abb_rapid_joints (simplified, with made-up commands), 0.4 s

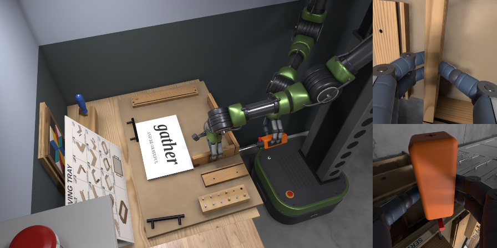R joints -44 0 89 -8 -84 -41, 392 123 888, 17 60 -78, -5 79 61, 35, tips 0 -24 143, 12 28 147, -12 28 147. L joints -6 35 46 29 -78 90, 656 137 914, 2 20 -98, 0 -98 -20, 8, tips 0 11 142, 12 -14 147, -12 -14 147. Torso joints 784. Base. Camera 940 790 1951, -17 -62 -77, -96 29 -3
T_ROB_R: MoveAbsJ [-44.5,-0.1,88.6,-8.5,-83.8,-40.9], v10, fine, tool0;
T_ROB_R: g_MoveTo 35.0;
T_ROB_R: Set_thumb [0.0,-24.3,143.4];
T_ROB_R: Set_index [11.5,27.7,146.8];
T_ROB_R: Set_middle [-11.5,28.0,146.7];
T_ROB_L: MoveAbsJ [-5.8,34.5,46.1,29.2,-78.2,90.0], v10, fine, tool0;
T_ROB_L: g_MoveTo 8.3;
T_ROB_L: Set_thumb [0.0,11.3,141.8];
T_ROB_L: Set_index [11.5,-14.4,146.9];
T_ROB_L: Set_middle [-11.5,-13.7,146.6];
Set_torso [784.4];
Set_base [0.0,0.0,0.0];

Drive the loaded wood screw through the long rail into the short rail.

T_ROB_R: MoveAbsJ [-43.7,0.4,88.3,-8.2,-83.2,-40.8], v20, fine, tool0;
T_ROB_R: g_MoveTo 20.2;
T_ROB_R: Set_thumb [0.0,10.0,126.8];
T_ROB_R: Set_index [11.5,-4.1,134.7];
T_ROB_R: Set_middle [-11.5,-2.9,134.6];
T_ROB_L: MoveAbsJ [-5.7,34.3,44.6,29.4,-77.6,89.6], v30, fine, tool0;
T_ROB_L: g_MoveTo 0.0;
T_ROB_L: Set_thumb [0.0,-17.8,124.3];
T_ROB_L: Set_index [11.5,16.5,130.6];
T_ROB_L: Set_middle [-11.5,17.3,129.6];
Set_base [-0.1,0.0,0.0];
